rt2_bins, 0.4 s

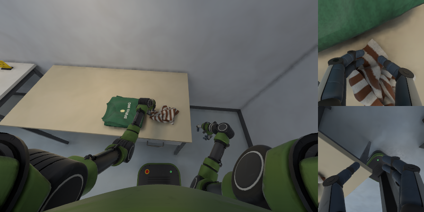R 388 -333 867, 2 4 -100, -76 -65 -4, 51, tips 0 -35 146, 12 33 147, -12 34 146. L 601 68 833, -3 1 -100, 85 -52 -3, 30, tips 0 24 146, 12 -23 147, -12 -23 147. Base. Head 0 57. Camera 103 -1 1714, 54 0 -84, 0 -100 0

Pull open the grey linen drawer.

0 128 128 128 128 128 128 150 128 128 128 128 128 128 128 128 128 127 127 132 128 127 119 161 128 134 128 128 122 128 128 122 128 128 128 128 128 128
